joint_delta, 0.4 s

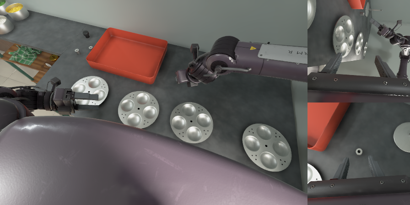R joints 96 23 -112 105 -50 -23 -43, 511 17 852, 44 25 -86, 51 -86 1, 46. L joints 75 125 -119 123 -23 54 -63, 256 309 891, 41 -85 -33, 14 -30 94, 80. Torso joints 677. Base. Camera 112 23 1366, 41 14 -90, 33 -94 0

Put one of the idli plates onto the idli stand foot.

R492494496487508499492500 L510491468491520497498500 B500500500
